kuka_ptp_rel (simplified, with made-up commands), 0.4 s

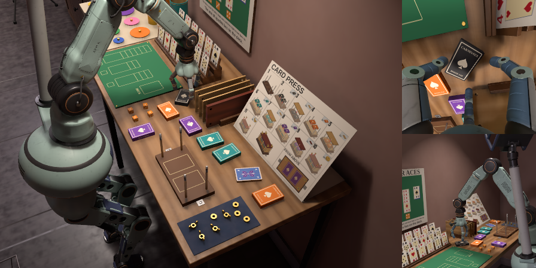R joints -8 21 112 -1 38 50, 426 67 54, 0 1 -100, 76 -65 -1, 87, tips 0 -52 147, 44 26 147, -45 25 147. Torso joints 228. Base. Camera -105 -1112 1079, 32 63 -71, 89 -45 0

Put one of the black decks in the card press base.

PTP_REL {A1 -0.07, A2 2.89, A3 1.11, A4 -0.17, A5 -4.00, A6 0.52}
GRIP(87.1)
